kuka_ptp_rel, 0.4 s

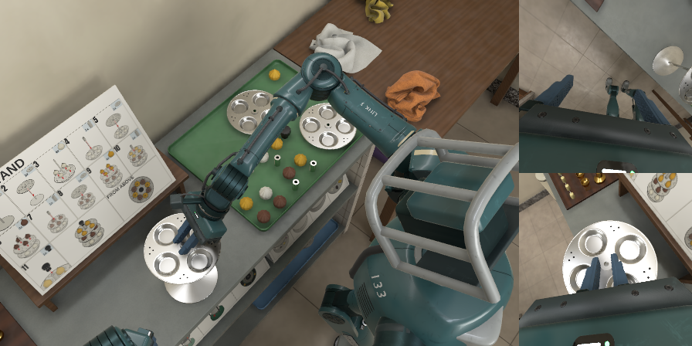R joints 107 27 -109 101 81 -43 36, 535 13 225, 44 45 -78, 72 -69 0, 20. L joints 111 52 -95 86 102 -102 35, 495 308 303, 0 0 -100, 0 -100 0, 110. Torso joints 399. Base. Camera 232 401 1292, 15 -49 -86, -96 -28 -1

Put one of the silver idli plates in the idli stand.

R: PTP_REL {A1 -1.65, A2 -0.24, A3 -0.52, A4 -1.09, A5 -1.29, A6 1.06, A7 -0.30}
R: GRIP(0.0)
